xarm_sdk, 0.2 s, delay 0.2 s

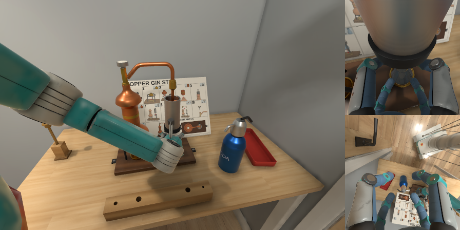R 503 -109 528, -1 -1 -100, -37 93 0, 50, tips 0 -32 123, 32 0 124, 0 32 123, -32 0 123. L 491 348 75, 68 49 -54, 72 -34 60, 51, tips 0 33 123, 33 0 123, 0 -32 123, -32 0 123. Base. Head 40 30. Camera 146 58 470, 66 56 -50, 64 -77 0
right.set_servo_cartesian([502.6, -109.1, 527.8, -179.9, -0.6, -158.3])
right.set_gripper_position(336)
right.move_thumb(0.0, -31.7, 123.4)
right.move_index(32.2, 0.0, 123.8)
right.move_middle(0.0, 31.5, 123.3)
right.move_ring(-31.6, 0.0, 123.3)
left.set_servo_cartesian([491.2, 348.5, 74.8, 132.1, -35.9, 97.9])
left.set_gripper_position(347)
left.move_thumb(0.0, 32.9, 123.1)
left.move_index(33.2, 0.0, 123.1)
left.move_middle(0.0, -31.9, 122.8)
left.move_ring(-32.1, 0.0, 123.3)
base.move(0.0, 0.0, 0.0)
head.move(39.9, 30.1)

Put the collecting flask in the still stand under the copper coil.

right.move_thumb(0.0, -31.8, 123.4)
right.move_index(32.3, 0.0, 123.7)
right.move_middle(0.0, 31.6, 123.2)
right.move_ring(-31.7, 0.0, 123.3)
left.set_servo_cartesian([461.8, 327.0, 76.7, 132.1, -35.9, 97.9])
left.move_thumb(0.0, 32.7, 123.0)
left.move_index(33.1, 0.0, 123.1)
left.move_middle(0.0, -31.9, 122.9)
left.move_ring(-32.8, 0.0, 123.1)
head.move(39.8, 30.1)
